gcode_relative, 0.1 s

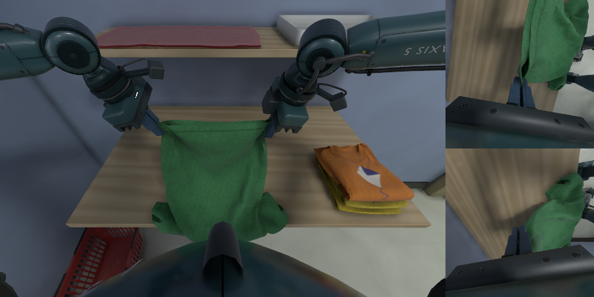R 448 -116 982, 26 14 -96, -97 0 -26, 3. L 444 157 992, 24 -29 -93, -97 1 -26, 3. Base. Head 0 45. Camera 111 0 1259, 71 0 -71, 0 -100 0

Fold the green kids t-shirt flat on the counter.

T1 G91 G1 X7.7 Y0.0 Z-7.4 A0.0 B0.0 C0.0 S1.7
T2 G91 G1 X8.7 Y0.0 Z-8.5 A0.0 B0.0 C0.0 S0.0
